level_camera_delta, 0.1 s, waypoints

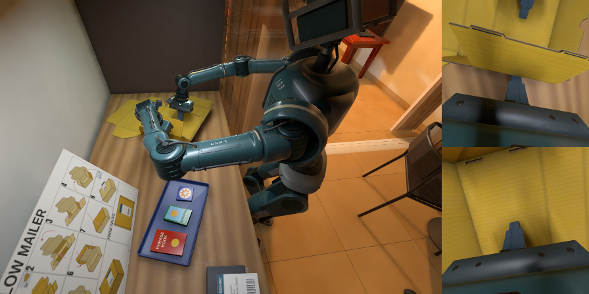R -165 726 820, -10 96 -25, -95 -1 31, 0. L -210 671 659, 12 94 32, 95 -1 -32, 0. Base. Camera 743, 4 74 67, 100 -6 0

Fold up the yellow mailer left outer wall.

R503517499500500498501 L505499522504500498500 B500500500
